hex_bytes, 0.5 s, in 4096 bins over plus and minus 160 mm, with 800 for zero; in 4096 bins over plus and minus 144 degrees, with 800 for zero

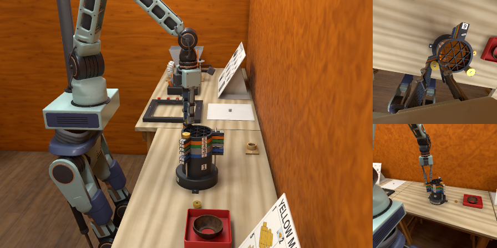R 4 493 1227, 0 100 0, 37 0 -93, 24. Base. Camera 718, 0 39 92, 100 1 0

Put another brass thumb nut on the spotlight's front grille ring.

8028088017FF7FDB54E5C800800800
